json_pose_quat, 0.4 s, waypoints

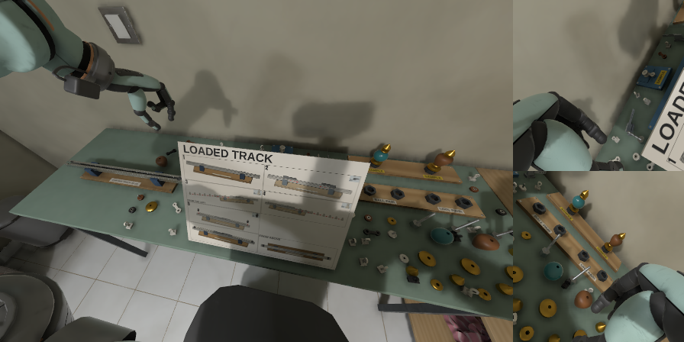R 269 -509 191, -1 0 -100, 100 0 -1, 18, tips 13 18 104, 13 60 105, 5 37 63. L 430 279 319, 0 0 -100, -94 34 1, 13, tips 13 -21 104, 13 -57 105, 5 -36 63. Base. Head 11 41. Camera 167 16 530, 60 15 -78, 19 -98 -4
{"right": {"position": [0.269, -0.509, 0.191], "rotation": [0.003, -0.708, -0.707, 0.003], "gripper": 0.018, "thumb": [0.013, 0.018, 0.104], "index": [0.013, 0.060, 0.105], "middle": [0.005, 0.037, 0.063]}, "left": {"position": [0.430, 0.279, 0.319], "rotation": [0.001, 0.574, -0.819, -0.002], "gripper": 0.013, "thumb": [0.013, -0.021, 0.104], "index": [0.013, -0.057, 0.105], "middle": [0.005, -0.036, 0.063]}, "base": [0.000, 0.000, 0.000], "head": [0.199, 0.720]}

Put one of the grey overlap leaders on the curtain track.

{"right": {"position": [0.268, -0.510, 0.133], "rotation": [0.001, -0.707, -0.707, 0.001], "middle": [0.005, 0.036, 0.063]}, "left": {"position": [0.430, 0.279, 0.262], "rotation": [0.002, 0.574, -0.819, -0.003]}, "head": [0.198, 0.720]}
